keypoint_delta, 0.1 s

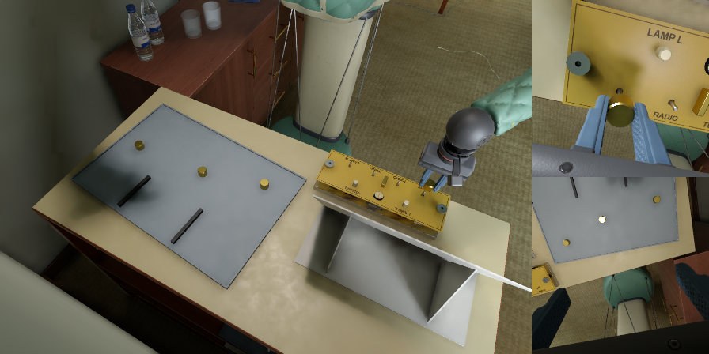R -221 296 664, 0 100 0, -85 0 53, 110. L 433 735 497, 0 100 0, -88 0 47, 25. Camera 1660, 1 82 58, 100 -1 0

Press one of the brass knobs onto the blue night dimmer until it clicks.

R500500500 L501513500522500488478500511
